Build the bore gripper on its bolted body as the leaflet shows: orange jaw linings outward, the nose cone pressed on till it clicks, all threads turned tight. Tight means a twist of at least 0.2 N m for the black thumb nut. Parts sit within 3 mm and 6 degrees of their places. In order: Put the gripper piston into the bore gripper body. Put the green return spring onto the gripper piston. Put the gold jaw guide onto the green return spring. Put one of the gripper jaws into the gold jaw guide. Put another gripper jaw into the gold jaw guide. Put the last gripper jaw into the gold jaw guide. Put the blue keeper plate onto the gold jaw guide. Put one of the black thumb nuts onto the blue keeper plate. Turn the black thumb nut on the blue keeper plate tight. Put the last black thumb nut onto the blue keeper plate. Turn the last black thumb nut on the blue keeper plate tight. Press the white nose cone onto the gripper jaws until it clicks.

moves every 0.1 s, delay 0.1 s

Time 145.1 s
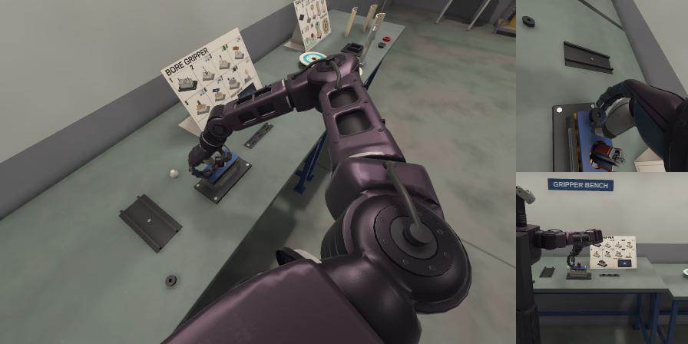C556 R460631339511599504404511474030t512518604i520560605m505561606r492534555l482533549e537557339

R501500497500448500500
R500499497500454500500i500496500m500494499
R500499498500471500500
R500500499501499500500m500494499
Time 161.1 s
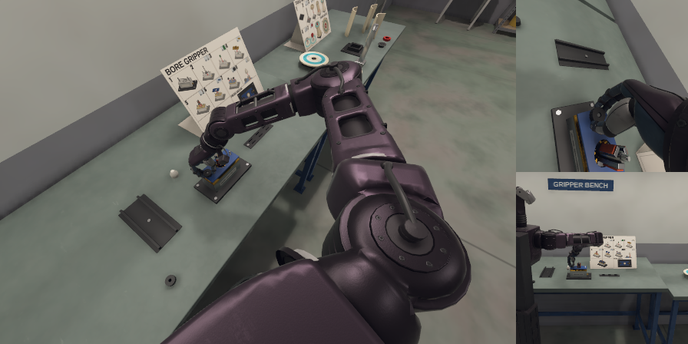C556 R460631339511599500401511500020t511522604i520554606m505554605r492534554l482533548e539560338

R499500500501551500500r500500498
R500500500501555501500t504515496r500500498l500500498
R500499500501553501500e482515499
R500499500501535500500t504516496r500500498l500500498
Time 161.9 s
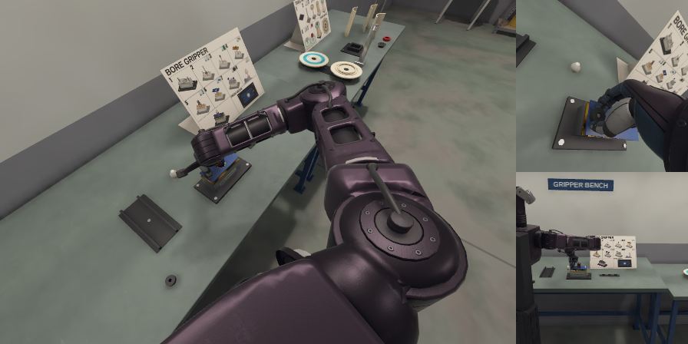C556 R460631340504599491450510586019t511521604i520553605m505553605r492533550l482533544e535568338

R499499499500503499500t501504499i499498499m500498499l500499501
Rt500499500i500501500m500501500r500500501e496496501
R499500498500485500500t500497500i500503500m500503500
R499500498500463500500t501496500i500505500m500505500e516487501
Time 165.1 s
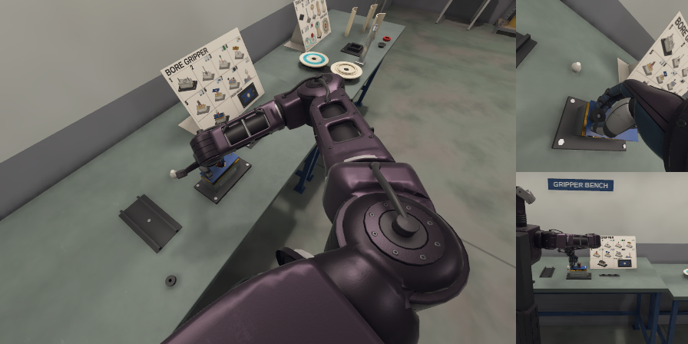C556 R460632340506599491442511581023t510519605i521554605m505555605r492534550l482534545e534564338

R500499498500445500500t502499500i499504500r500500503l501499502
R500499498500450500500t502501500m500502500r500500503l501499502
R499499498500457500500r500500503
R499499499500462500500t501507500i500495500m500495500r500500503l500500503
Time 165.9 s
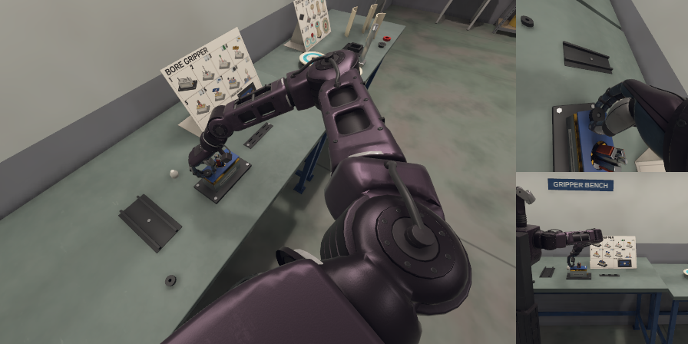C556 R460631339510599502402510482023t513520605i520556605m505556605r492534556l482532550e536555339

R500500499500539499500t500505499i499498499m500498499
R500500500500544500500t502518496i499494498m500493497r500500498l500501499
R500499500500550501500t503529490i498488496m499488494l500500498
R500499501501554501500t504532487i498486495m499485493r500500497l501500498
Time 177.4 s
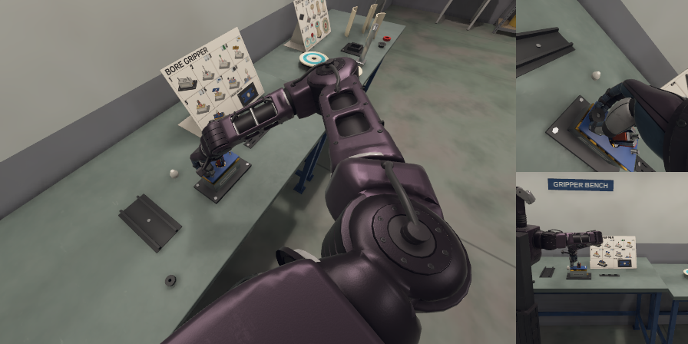C556 R460631340509599494416511553023t513519605i520554605m505554605r492533555l482533550e537558339

Rt501516496i499496498m500494497r500500499l500500499
Rt502525492i498491496m500489495r500500497l500500498
Rt502521493i498491497m500491496l501500498
R499499499500504500500t502523492i499489497m499490496l501501498
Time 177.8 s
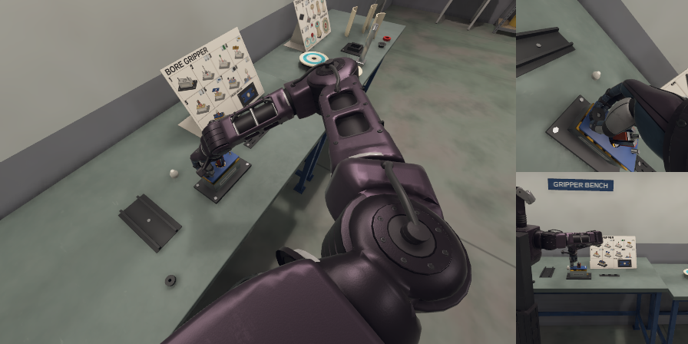C556 R460631340509599494416511553019t513521604i519553605m505553605r492534554l482533548e537558339

R499499499500513500500r500500498l501501498
R499499499501519500500r500500498l500500498e494504500
R499500499501521500500r500500498l500500498
R500500500500522500500
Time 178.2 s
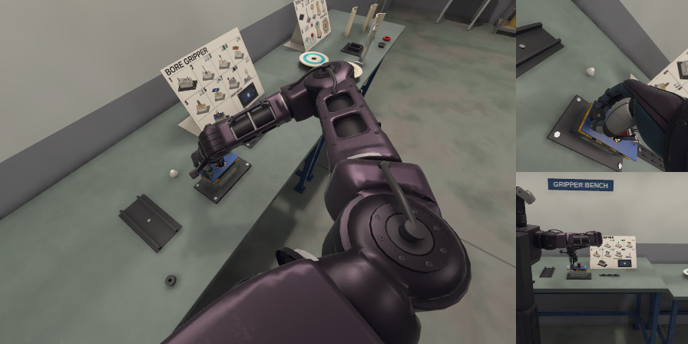C556 R460632340508599493428510569019t512522604i521553605m504553605r492533551l482534546e536560339

R500499500500522500500t504525491i498489496m500488495r500500498l500500498
R500500500500517500500t502513497i499494498m500494498r500500499l500500499
Rt501500500i499500500m499500500r500500501l500500501
Rt501498500i500502500m500502500
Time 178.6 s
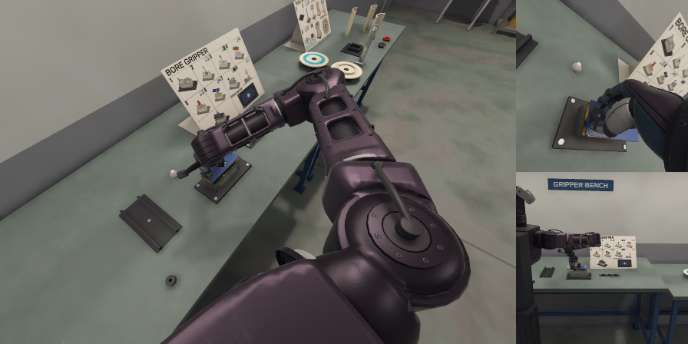C556 R460632340505599491449510585019t511521604i521552605m505553605r492533549l482534544e533563339

Rt501496500i500505500m500504500
Rm500505500
Ri500503500
R499499498t501500500i500503500m500502500r500500501l500500501
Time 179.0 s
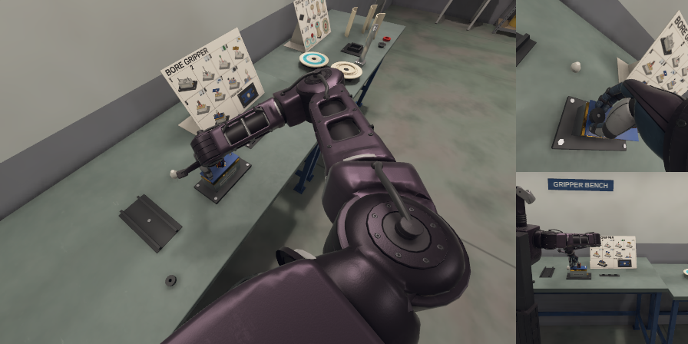C556 R460632340505599491449510585028t511517605i521557605m504558605r492533551l482534546e533563339

Rm501501500r500500502
R499499498500494500500t501501500m501501500l500500501
R499499499500483500500i499501500r500500502l500500501e508491501
R500500499500475500500r499500503l500499503
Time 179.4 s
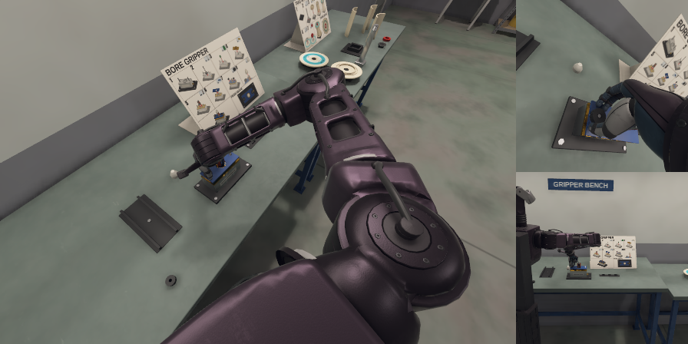C556 R460632340506599491444511582029t512518605i521560605m505560605r492533553l482534547e533562339

R500500499500472500500
R500499498500478500500
R500499499501489500500
R499499499
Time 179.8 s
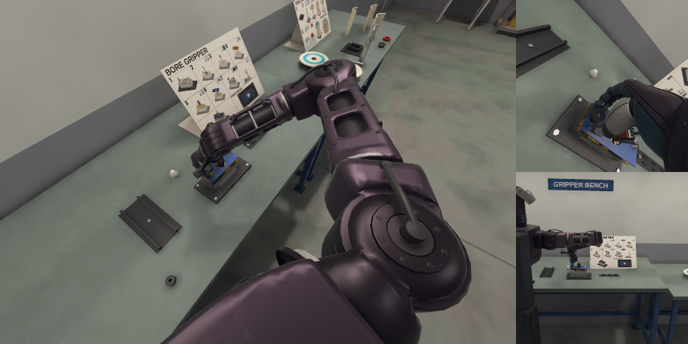C556 R460632340508599494419510558030t512518605i520560605m505560605r491533555l482533550e536559339

R499499499500499500500
Rt500505500i500496500m500495500
hold
Rt500501500i500496500m500495500
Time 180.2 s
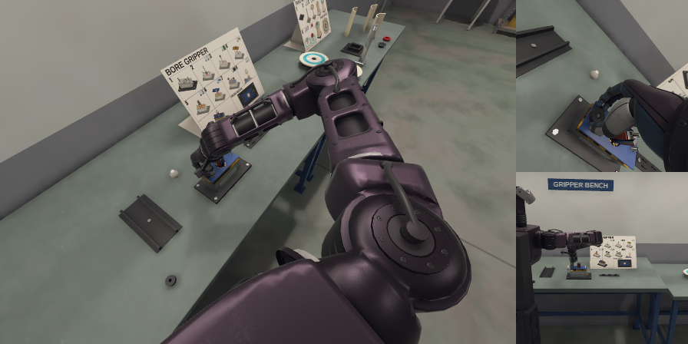C556 R460631340509599494419510557026t513519605i520558605m505557605r491533555l482533550e537559339

Ri500496500m500495500
R499500499i500496500m500495500
Ri500496500m501500500
Rt501509498i500498499m500498498
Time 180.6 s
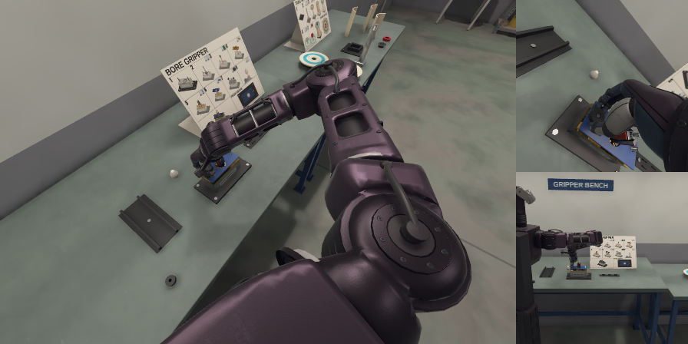C556 R460631340508599494419510557023t512518605i520554605m505553606r491533555l482533550e537559339

Rt502522494i499493498m499492496r500501498l500501499
Rt503530489i498489495m499487494r500500497l501500498
Rt502523493i498490497m500490496l501500498
R499499499500505500500t503523493i498489497m500489496r500500498l501500498
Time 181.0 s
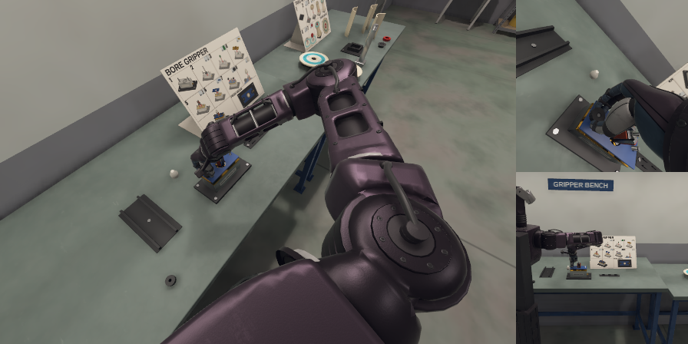C556 R460632340509599494419510557019t512522604i520554605m505553604r491534553l482533548e537559339

R499499499500512500500r500500498l501500498
R499500499500517500500t503523492r500500498
R500500499500519500500t504526491i499489496m499488495r500500498l500500498
R500500499500519500500t506529489i499488495m499487494r500500498
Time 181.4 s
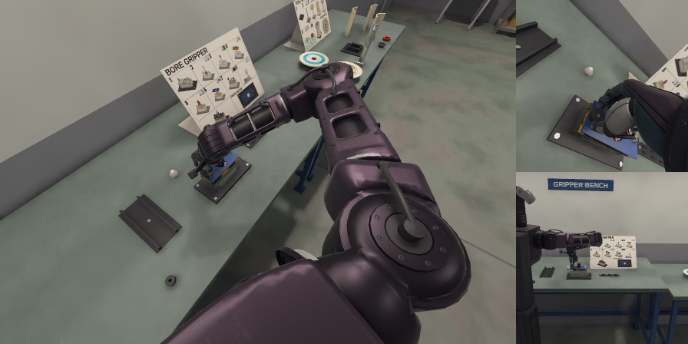C556 R460632340507599493430510571019t510521604i519553605m505553605r492533551l483533546e536560339

R500500499500519500500t507531487i498486494m499485493r500500498l500500498e490503500
R500500499500515500500t507532487r500501498l500501498
R500499499500508499500
Rt507532486r500501499
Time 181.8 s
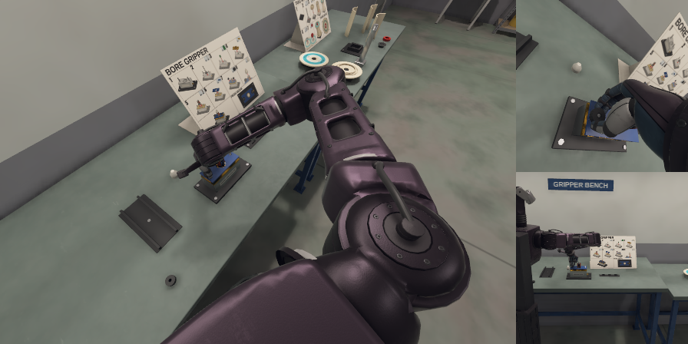C556 R460632340505599491448510585018t511522604i520553605m504553605r492534549l482534544e533562339

hold
hold
Rt503517495i499493498m500492497
R499500499t499500500i500499500m500499500
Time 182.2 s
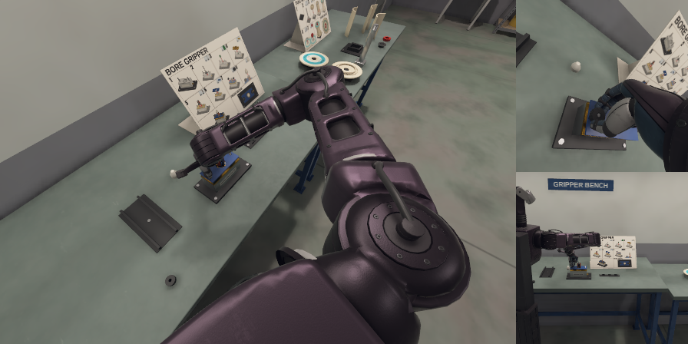C556 R460631340505599491449511585018t512522604i520553605m504553605r492534548l482534543e532562339

Rt499498500i500502500m500502500
Rt500496500i500504500m500504500
Rt500496500i500506500m500506500r500500502l500500501
Rt501498500m501506500
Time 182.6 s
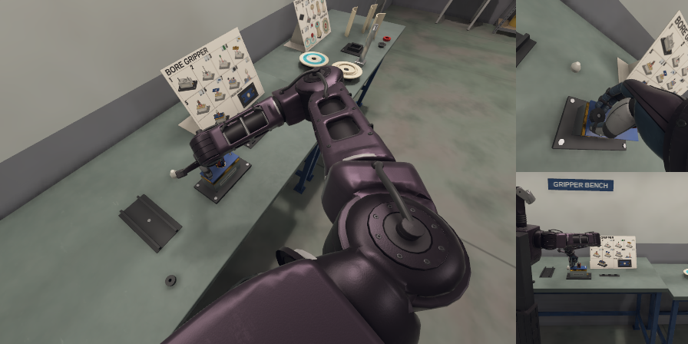C556 R460632340505599491449511586025t511518605i520556605m504556605r492534548l482534543e532562339

Rt501500500m501503500r500500504l500499504
Rt501502500l500499503
R500499499500493500500
R499499499500480500500r500500502l500500501
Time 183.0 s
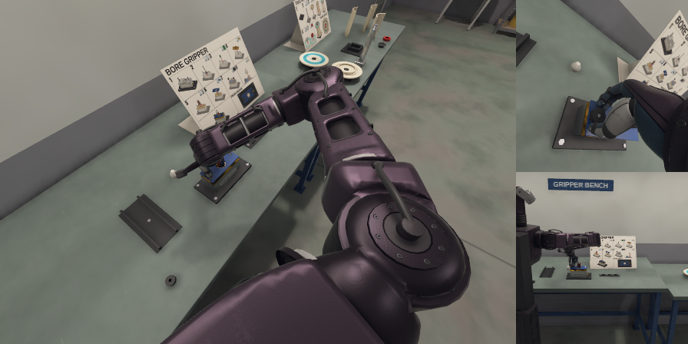C556 R460632340506599491448511585030t512518605i520560605m505560605r492534552l482533547e532562339

R499499498500471500500l500500501
R500499498500468500500r500500502e511490500
R500499499500475501500r500500502l501500501
R499499499500488501500l501500501
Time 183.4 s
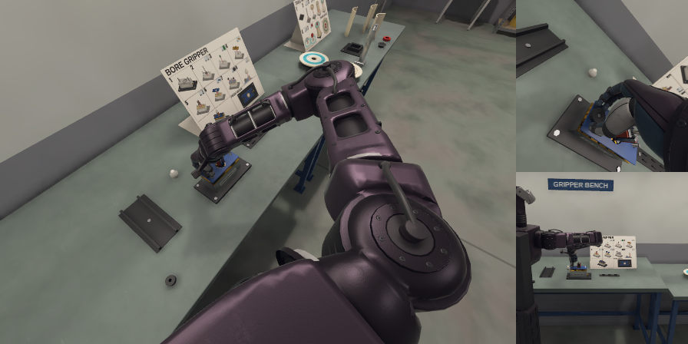C556 R460632340509599494419511558029t512518605i520560605m505560605r492534554l482533548e536559339

Rl500500501
Rl500500502
R500500499t500506500i500496500m500495500
Rt500501500
Ri500496500m500495500
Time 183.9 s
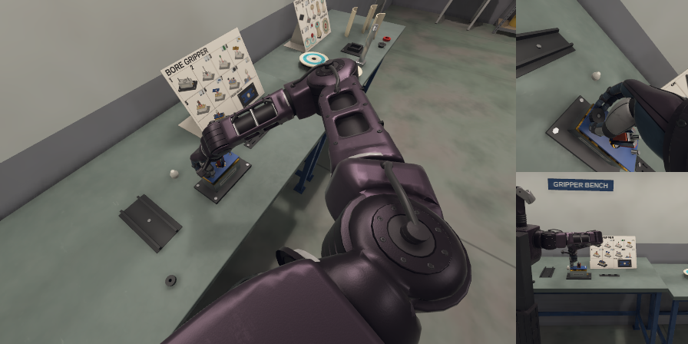C556 R460632340509599494416510553028t512519605i520559605m505559605r492534555l482533550e537558339

Ri500495500m500495500
Rm500495500
Ri500495500m500500499
Rt501509498i499498499m500497498
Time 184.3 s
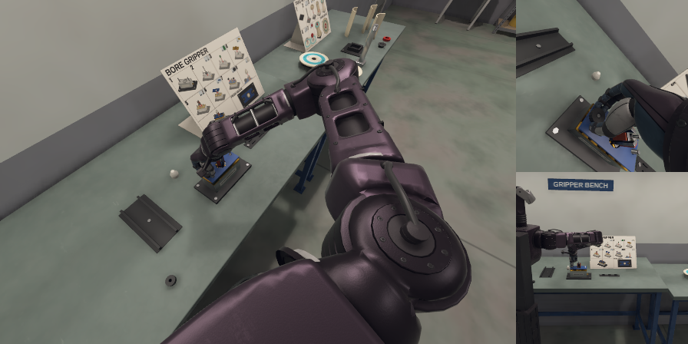C556 R460632340509599494416510553023t512518605i520554605m505554606r492534555l482533550e537558339

Rt502521494i498493497m500491496r500500498l500500498
Rt503525492i498490496m499489495
Rm499489496r500500497l501500498
R499499499500504500500i498489497l501500498
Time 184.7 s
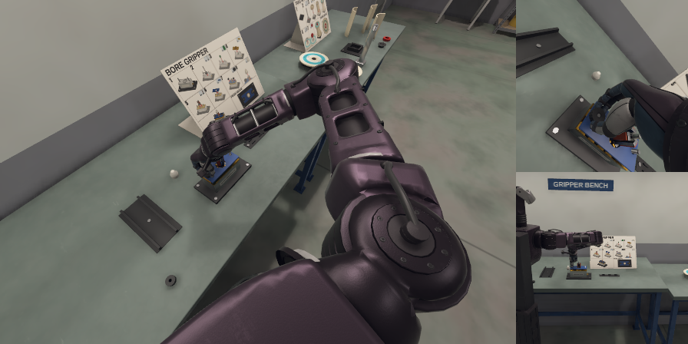C556 R460632340509599494416510553020t512521604i520553605m505553605r492534554l482533549e537558339

R499499499500513500500t503525491i498488496m500488495r500500498
R500499499500519500500t504528489i498487495m500486494r500500498l500500498
R500500499501522500500t506531487i498486494m500485493r500500498l500500498
R500500499501522499500t507531487r500500498e490502501
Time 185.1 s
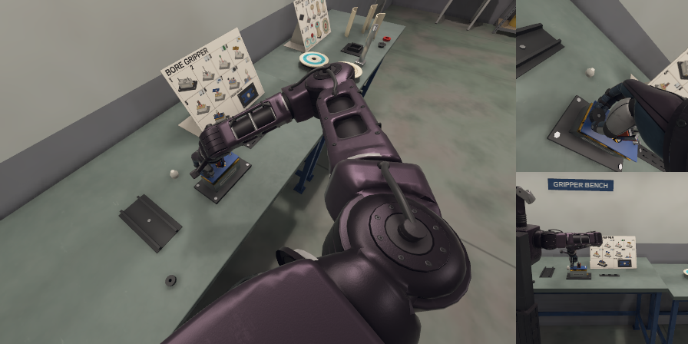C556 R460632340507599493428510568019t509521604i520552605m506553605r492534551l482533546e536560339

R500499499500522499500m498484492r500500498l500500498
R500499499500517500500t509531487r500500498
hold
R500499499500502500500
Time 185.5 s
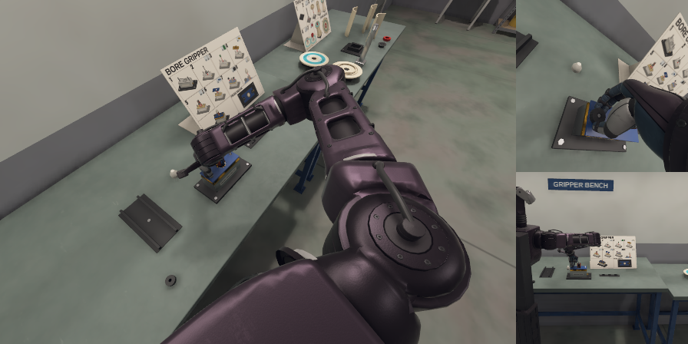C556 R460631340505600491449510585018t508522604i520552604m505553605r492534549l482533544e533561339

Rt511531487m500485493r499501499l500501499
hold
Rt506516496i498493498m500492497
Rt499500500i500499500m499500500r501499501l500499501
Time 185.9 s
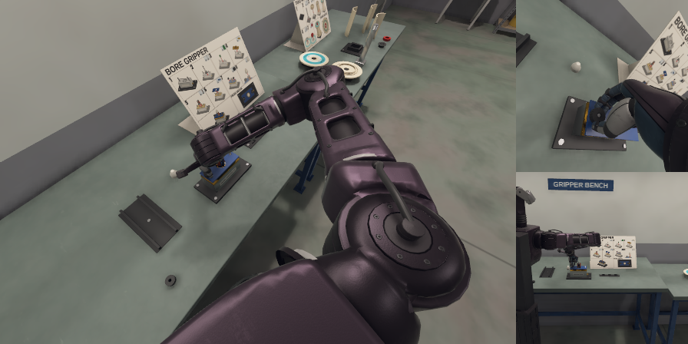C556 R460631340505599491449510585018t509522604i520552604m505553605r491535548l482534543e532562339

Rt499498500i500502500m500502500
Rt500497500i500504500m500504500
Rt502497500i500506500m500506500r500500501l500500501
Rt504498500m501505500r499500503
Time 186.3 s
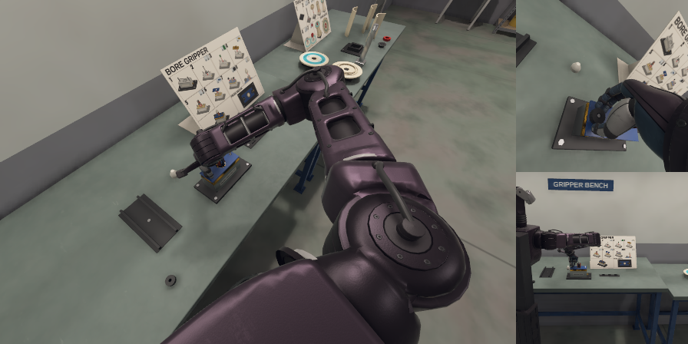C556 R460631340505599491449510585025t508518604i520556605m504556605r492533549l482533544e532561339

Rt503500500r500499503l500500503
Rt502501500r500501504
Rt501501500i499501500r500501503
Rt501501500r499501503l501500503
